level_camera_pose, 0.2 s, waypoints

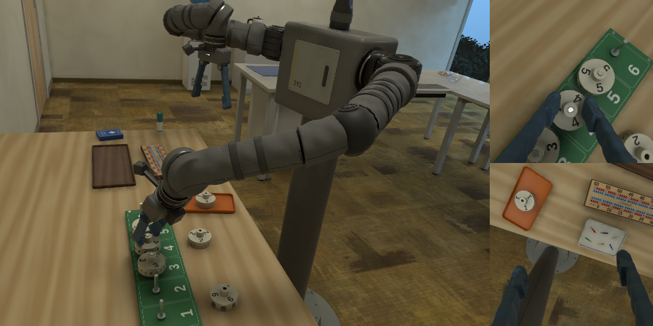R -68 358 1164, 0 100 0, -75 0 66, 124. L -172 572 745, -38 87 31, 63 0 78, 32. Camera 637, 5 44 90, 99 -11 0
R483589541500600500425500566124 L457643436462587531563500578032

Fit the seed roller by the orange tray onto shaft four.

L458638436461587531562500579032
